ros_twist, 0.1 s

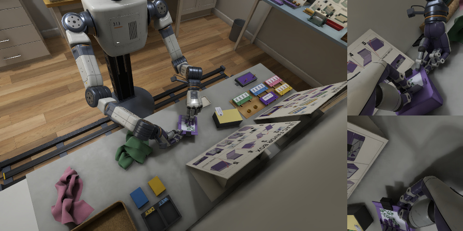R 696 -7 47, -1 98 -17, 28 -16 -94, 0, tips 15 39 124, 23 52 125, 6 52 125, -10 43 56, -22 42 51. L 652 72 70, 34 -19 -92, -77 51 -39, 0, tips 15 -41 124, 23 -51 125, 6 -52 125, -10 -42 56, -22 -42 51. Base. Camera 964 -326 802, -41 38 -83, 55 83 11

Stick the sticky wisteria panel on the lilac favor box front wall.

right_twist: {linear: {x: 0.000, y: 0.000, z: 0.000}, angular: {x: 0.00, y: 0.00, z: 0.00}}
right_gripper: {position: 0.000}
right_thumb: {thumb_x: 0.000, thumb_y: 0.000, thumb_z: 0.000}
right_index: {index_x: 0.000, index_y: 0.000, index_z: 0.000}
right_middle: {middle_x: 0.000, middle_y: 0.000, middle_z: 0.000}
right_ring: {ring_x: 0.000, ring_y: 0.000, ring_z: 0.000}
right_little: {little_x: 0.000, little_y: 0.000, little_z: 0.000}
left_twist: {linear: {x: 0.003, y: -0.002, z: 0.020}, angular: {x: 0.00, y: 0.00, z: 0.00}}
left_gripper: {position: 0.000}
left_thumb: {thumb_x: 0.000, thumb_y: 0.000, thumb_z: 0.000}
left_index: {index_x: 0.000, index_y: 0.000, index_z: 0.000}
left_middle: {middle_x: 0.000, middle_y: 0.000, middle_z: 0.000}
left_ring: {ring_x: 0.000, ring_y: 0.000, ring_z: 0.000}
left_little: {little_x: 0.000, little_y: 0.000, little_z: 0.000}
cmd_vel: {linear: {x: 0.000, y: 0.000}, angular: {z: 0.00}}
